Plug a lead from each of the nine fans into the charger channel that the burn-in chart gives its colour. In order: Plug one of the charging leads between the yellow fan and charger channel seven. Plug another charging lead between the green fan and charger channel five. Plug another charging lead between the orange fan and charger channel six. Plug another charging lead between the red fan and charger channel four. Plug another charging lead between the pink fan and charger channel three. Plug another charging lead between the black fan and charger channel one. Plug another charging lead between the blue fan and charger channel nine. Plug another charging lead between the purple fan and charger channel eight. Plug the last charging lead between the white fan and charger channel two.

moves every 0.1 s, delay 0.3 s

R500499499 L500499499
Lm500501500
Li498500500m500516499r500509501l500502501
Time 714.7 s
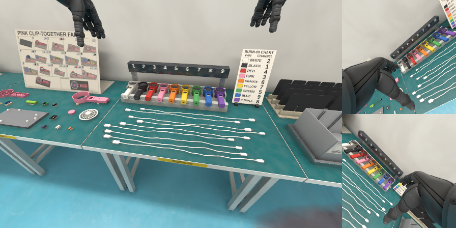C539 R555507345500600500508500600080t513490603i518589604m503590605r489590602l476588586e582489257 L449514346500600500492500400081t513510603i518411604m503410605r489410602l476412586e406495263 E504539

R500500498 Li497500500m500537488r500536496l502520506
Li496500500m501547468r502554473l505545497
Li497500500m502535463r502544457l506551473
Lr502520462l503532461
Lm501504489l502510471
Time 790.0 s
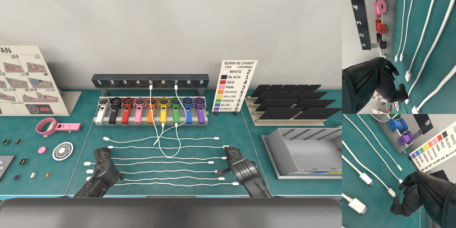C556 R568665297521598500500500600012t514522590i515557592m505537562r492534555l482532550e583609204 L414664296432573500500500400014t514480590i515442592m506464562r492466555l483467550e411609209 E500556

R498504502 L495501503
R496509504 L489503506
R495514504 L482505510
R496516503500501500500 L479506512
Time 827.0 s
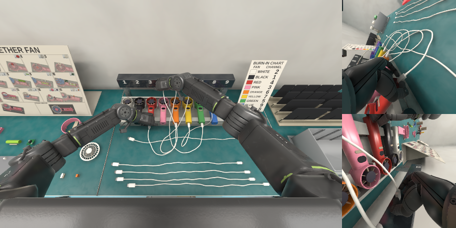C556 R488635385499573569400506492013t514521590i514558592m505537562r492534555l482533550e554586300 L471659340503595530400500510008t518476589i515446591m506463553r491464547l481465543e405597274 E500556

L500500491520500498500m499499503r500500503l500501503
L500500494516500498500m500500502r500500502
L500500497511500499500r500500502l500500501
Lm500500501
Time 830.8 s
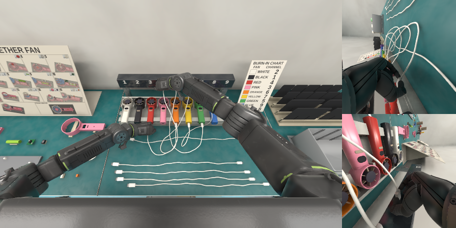C556 R488635386499573569400506492013t514521590i514558592m505537562r492534555l482533550e554586300 L470660335506574567400500510002t515472590i515452592m505463553r492464547l482465543e398600259 E500556

L503495501484495497500
L503495502484495497500
L503497501489496498500
hold
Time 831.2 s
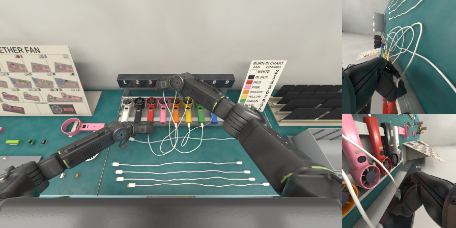C556 R488635386499573569400506492013t514521590i514558592m505537562r492534555l482533550e554586300 L471659335506580560400503507002t516472590i515452592m505463553r492464547l482465543e398600260 E500556

hold
Lt501484491i504515490
hold
L501499499
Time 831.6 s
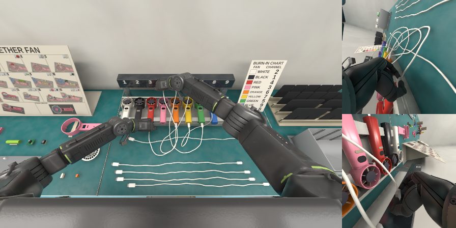C556 R488635385499573569400506492013t514521590i514558592m505537562r492534555l482533550e554586300 L471659335506586550400506502002t516472590i515452592m505463553r492464547l482465543e399599262 E500556

L501498500500502501500
L501498501500504502500
L501499504
L501499506
L501499506
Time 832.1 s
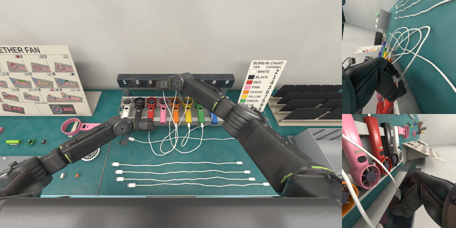C556 R488635386499573569400506492013t514521590i514558592m505537562r492534555l482533550e554586300 L471658336506586550400505503002t516472590i515452592m505463553r492464547l482465543e399599263 E500556

L500499504501500501500
hold
hold
hold
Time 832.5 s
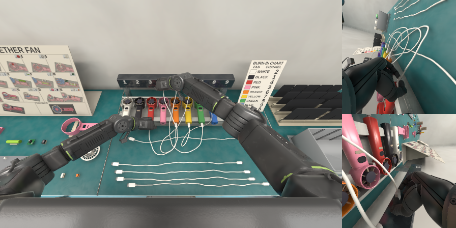C556 R488635386499573569400506492013t514521590i514558592m505537562r492534555l482533550e554586300 L471658337506587550400504505002t517472590i515452592m505463553r492464547l482465543e400599265 E500556

hold
L500499504500500502500t500481489i505519487
L499500506500501505500t500480488i505519486
Lt500479487i505520485
hold
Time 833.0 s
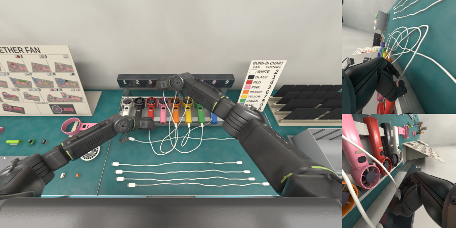C556 R488635386499573569400506492013t514521590i514558592m505537562r492534555l482533550e554586300 L471658338506586550400503506002t517472590i515452592m505463553r492464547l482465543e400599265 E500556

hold
L500499506500502501500
L500499508500503501500
hold
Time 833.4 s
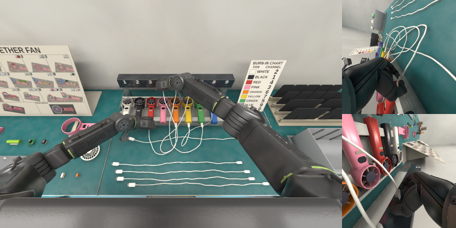C556 R488635386499573569400506492013t514521590i514558592m505537562r492534555l482533550e554586301 L471659338503587550400499507002t517472590i515452592m505463553r492464547l482465543e400599267 E500556

hold
hold
hold
L500500506501501502500
